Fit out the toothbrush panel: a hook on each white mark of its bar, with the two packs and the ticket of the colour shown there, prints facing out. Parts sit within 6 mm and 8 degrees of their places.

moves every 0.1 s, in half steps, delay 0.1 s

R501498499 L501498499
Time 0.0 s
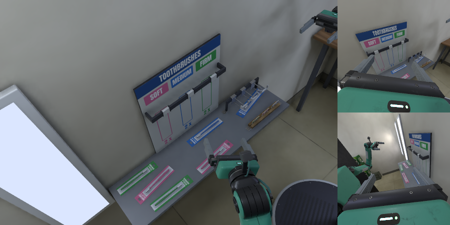C553 R626682470420514441443515581110e714756500 L523681358482526595595528510110e551743257

B501503497
B503512491
B506524482
B510535473
B513545465
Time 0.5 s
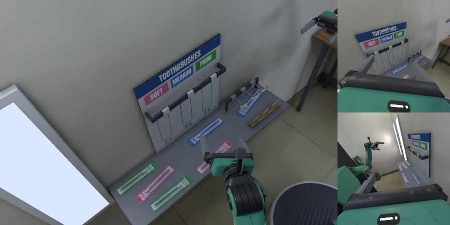C553 R626682466418514445447515583110e715755492 L518680359487526596596528506110e540744257

B516553459
B518559454
B519562451
B519563450
B519562451
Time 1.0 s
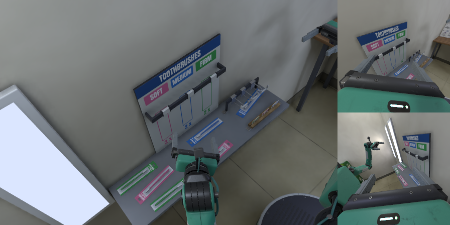C553 R621682452410514460462515591110e713755462 L496681365503526597596528490110e501743260

B518558455
B516552459
B513544465
B509534473
B506524481
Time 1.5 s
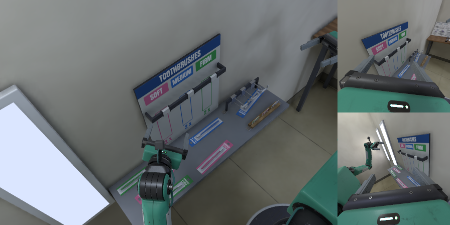C553 R615682441405514472474515595110e709755441 L479681372516526595593527477110e474743267

B503512491
R508500500
hold
hold
hold
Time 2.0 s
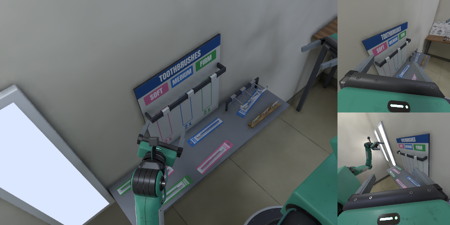C553 R615682440404514474476515596110e707756435 L478680374518526595593528475110e466743270

hold
R500496497 L500498497
R501490499e500490500 L503488497e500492503
R503476497e500478500 L503476497e500478503
R503462497e500464500 L501462499e499464501
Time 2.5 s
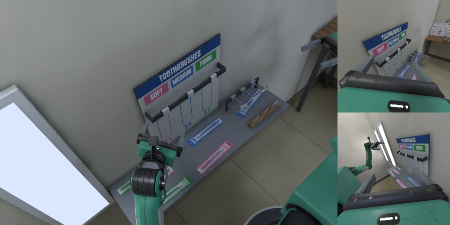C553 R614681440404514474476515596110e707755435 L477679373518526595593528475110e466743270

R501452496e500454503 L500452497e497454503
R500446497e503446506 L500444497e497450506
R501452499e501452504 L501452499e499454504
R501456499e499458501 L501456499e500458503
R501456499e499458501 L503456497e500458503
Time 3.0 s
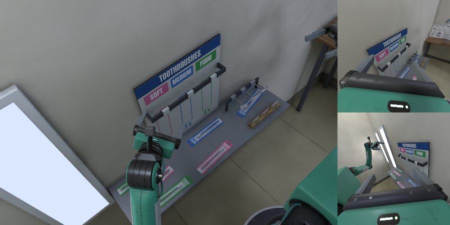C553 R614668440404514474476515596110e708743436 L477667374518526595593528475110e465731270

R501458499e500458500 L501458496e501460501
R503462497e499462499 L503462497e501462501
R501458496e500460500 L501458499e500460503
R500456497e500456500 L501456499e500458503
R501454499e500454500 L500454497e500456503
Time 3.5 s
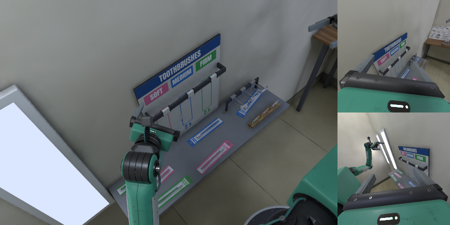C553 R614656440404514474476515596110e708729436 L477654374518526595593528475110e465718270

R503456497e499456499 L501454496e500456500
R503462497e497464497 L503462497e503462497
R500476497e496476496 L503476497e504474496
R500488497
hold
